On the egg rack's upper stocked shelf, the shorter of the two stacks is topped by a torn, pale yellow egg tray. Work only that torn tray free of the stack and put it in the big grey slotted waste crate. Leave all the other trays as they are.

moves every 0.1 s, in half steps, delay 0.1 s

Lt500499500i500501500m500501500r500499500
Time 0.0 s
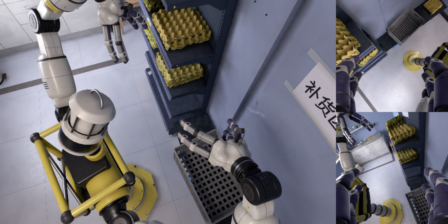C561 R537711347466550580592535517202t529383735i529616735m471616735r471384735e561764210 L448693458531595491464503407202t529617735i529383735m471383735r471617735e335688490

L500502504498496500500t500488500i500512500m500512500r500488500
L503506512498490500500
L506510521496484498500t500490500i500511500m500511500r500489500
L509514529494476499500t500494500i500511500m500511500r500489500
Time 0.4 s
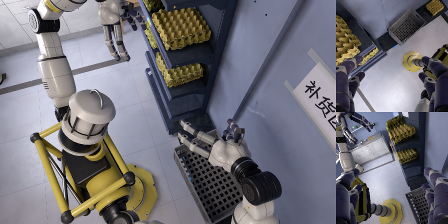C561 R536711347466550580592535517202t529383735i529616735m471616735r471384735e561764210 L449694460531595492469502405185t529605735i529395735m471395735r471605735e334688490

L512516535492470499500t500495500i500511500m500511500r500489500
L512518539490468499500t500494500i500511500m500511500r500489500e485506506
L513518541490468499500t500493500i500511500m500511500r500489500e482506504
L511518541492468499500t500492500i500511500m500511500r500489500
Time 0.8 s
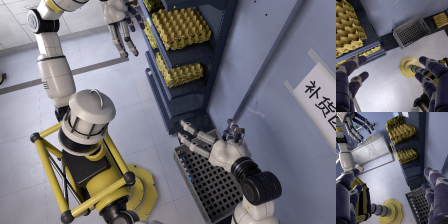C561 R537711347466550580592535517202t529383735i529616735m471616735r471384735e561764210 L452698468533594492492494400164t529597735i529408735m471408735r471592735e332690492

L513518541492466497500t500492500i500511500m500511500r500489500
L514518539492466497500t500492500i500511500m500511500r500489500e498522522
L512520539492466499500t500491500i500511500m500511500r500489500e505524524
L515522541492468499500t500491500i500511500m500511500r500488500e498516514
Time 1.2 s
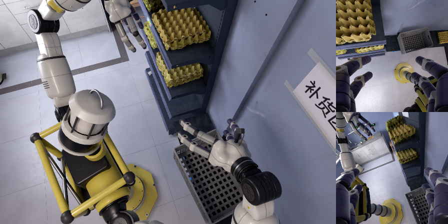C561 R536711347466550580592535517202t529383735i529616735m471616735r471384735e561764210 L455702476536593494518487403139t529587735i529422735m471422735r471578735e331693494

L515520541492468499500t500491500i500512500m500512500r500488500
L512518539492468499500t500491500i500511500m500511500r500489500
L512520539494466499500t500490500i500505500m500505500r500495500
L514520539494466499500t500490500i500504500m500504500r500497500e502518516
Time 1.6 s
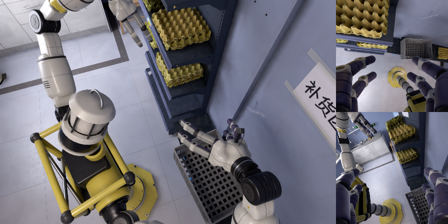C561 R537711347466550580592535517202t529383735i529616735m471616735r471384735e561764210 L458706486537593497543480412113t529575735i529436735m471436735r471564735e330695497

L514518539492466499500t500489500i500502500r500498500e506520519
L515518543492468499500t500499499i500506499m500506499r500494499
L512518539492468499500t500493499i500515498m500515498r500485498
L512518537492466497500t500496500i500504500m500504500r500496500
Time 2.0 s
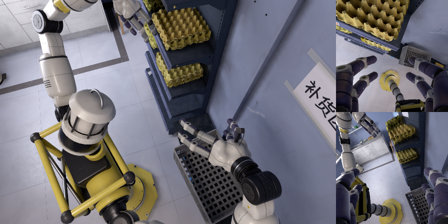C561 R536711347466550580592535517202t529383735i529616735m471616735r471384735e561764210 L461710495538593500564474428099t529566734i529441734m471441734r471559734e331698500

L512518539492468497500t500497501i500495501m500495501r500505501
L515518541492468499500
L515520541492466499500t500501500e509512511
L514520539494466499500e510516515
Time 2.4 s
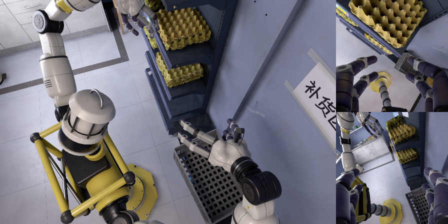C561 R536711347466550580592535517202t529383735i529616735m471616735r471384735e561764210 L464714504538592503580469449097t529562735i529440735m471440735r471560735e332699501

L513520541494466499500e507508507
L512518539492466499500
L514518539492468499500
L514518539492468499500
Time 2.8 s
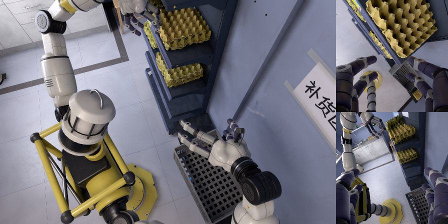C561 R536711347466550580592535517202t529383735i529616735m471616735r471384735e561764210 L467719513537593506590466474097t529562735i529439735m471439735r471561735e334701503

L515518541492466499500
L515520541494466499500
L514520539494468499500e515512510
L514518539492466499500e518516514
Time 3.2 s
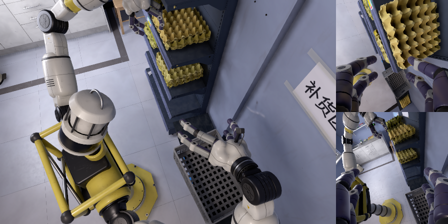C561 R536711347466550580592535517202t529383735i529616735m471616735r471384735e561764210 L470723522535593509593464501097t529562735i529439735m471439735r471561735e337701503

L512518539492468499500
L512516537494470499500
L511514529496476498500
L508512521498482498500
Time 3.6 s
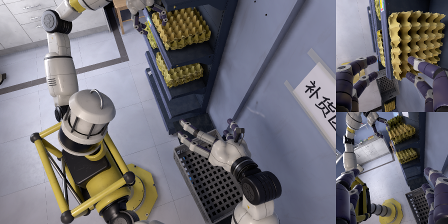C561 R536711347466550580592535517202t529383735i529616735m471616735r471384735e561764210 L472727530533594511590465526097t529562735i529439735m471439735r471561735e341703505

L506506513500490498500
L500500504500496500500
hold
hold
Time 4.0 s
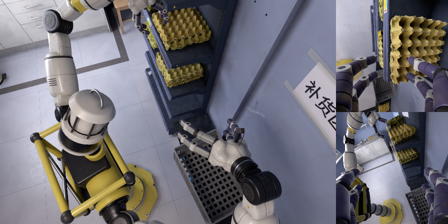C561 R536711347466550580592535517202t529383735i529616735m471616735r471384735e561764210 L473728532533594512588465532097t529562735i529439735m471439735r471561735e342703505

L502502502
L513510505
L525520509
L538528516
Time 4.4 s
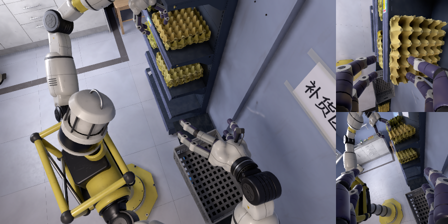C561 R536711347466550580592535517202t529383735i529616735m471616735r471384735e561764210 L475729533533594512588465532097t529562735i529439735m471439735r471561735e343703505

L542532517502502498500
L540534516e521506504
L534534514e516504502
L523530509
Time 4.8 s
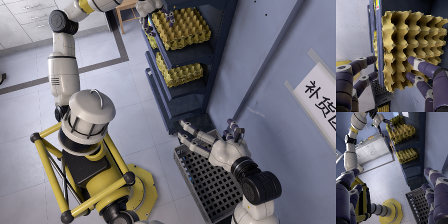C561 R536711347466550580592535517202t529383735i529616735m471616735r471384735e561764210 L484736536533594512588465531097t529562735i529439735m471439735r471561735e349704506

L517526506
L511524505
L510520503
L506512501
